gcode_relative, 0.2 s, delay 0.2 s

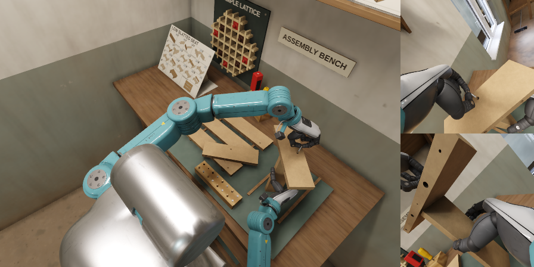R 571 -86 184, 77 64 0, 64 -77 0, 59, tips 15 9 124, 24 83 125, 7 83 125. L 595 -96 324, 5 -6 -100, -63 77 -8, 0, tips 17 -38 106, 19 -53 107, 6 -44 68. Base. Camera 18 -170 959, 47 44 -77, 68 -73 0

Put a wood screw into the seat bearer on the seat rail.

T1 G91 G1 X0.0 Y0.0 Z0.0 A0.0 B0.0 C0.0 S44.5
T2 G91 G1 X-0.4 Y0.4 Z-0.5 A0.2 B0.0 C0.1 S0.0
